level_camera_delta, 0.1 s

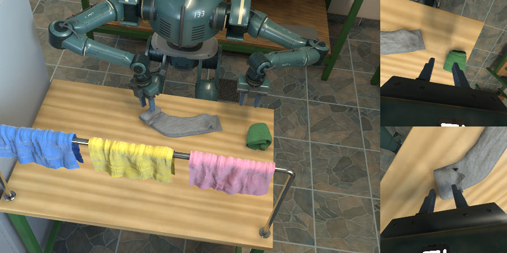R -73 1358 1144, 14 98 -13, 73 -19 -65, 40. L 309 1250 1092, 0 100 0, 99 0 -12, 44. Base. Camera 2210, 6 79 61, 100 -7 0

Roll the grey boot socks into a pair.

R501516499501501500500 L500500500 B500500500
